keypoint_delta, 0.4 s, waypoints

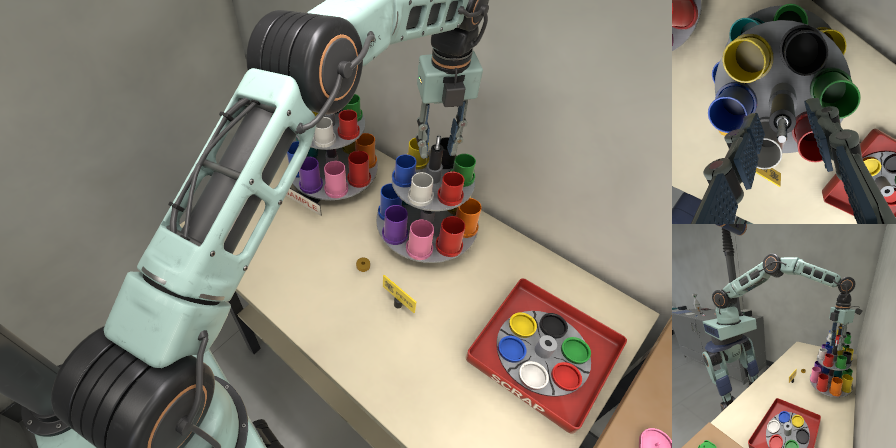R 163 635 697, 0 100 0, 100 0 8, 44. Base. Camera 905, -5 78 62, 100 6 0

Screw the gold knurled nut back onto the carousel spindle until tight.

R483438490496500499505500500 B500500500
